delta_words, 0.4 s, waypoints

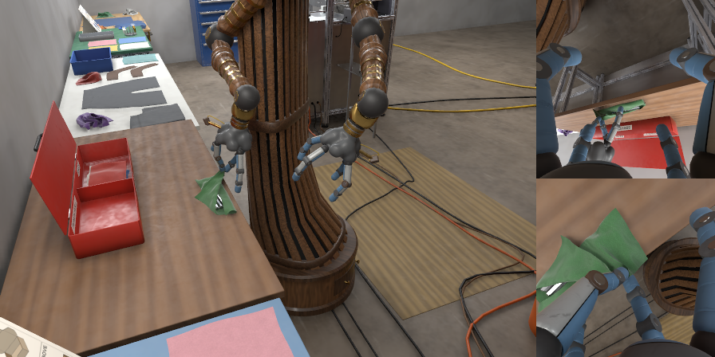R -175 679 1239, -34 94 10, 84 25 49, 0, tips 0 -7 180, 116 0 177, 0 6 182, -115 0 177. L 133 626 1071, -50 86 9, 47 36 -81, 160, tips 0 89 179, 90 0 179, 0 -90 179, -90 0 179. Base. Camera 1599, -2 51 86, 100 3 0

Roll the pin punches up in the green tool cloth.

R right 4 down 6 away 1 tipnear 4 tipleft 3t500524484i501500500m500466477r500500500 L right 0 tipaway 0 close 1t500500500i501500499m500500500r500500499 B500500500
